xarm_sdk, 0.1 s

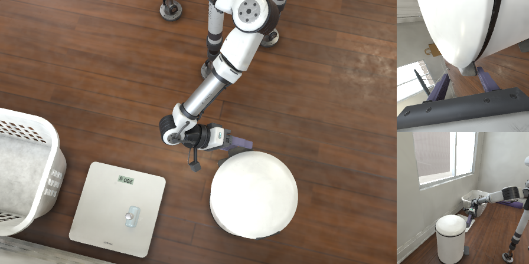R 276 542 365, -68 54 -49, 39 -30 -87, 65. Camera 496 689 1445, -12 -22 -97, -85 53 -1
arm.set_servo_cartesian([276.0, 542.2, 364.9, -119.5, -0.4, 52.1])
arm.set_gripper_position(502)

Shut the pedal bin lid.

arm.set_servo_cartesian([291.0, 530.5, 365.0, -120.0, -0.4, 52.1])
arm.set_gripper_position(811)
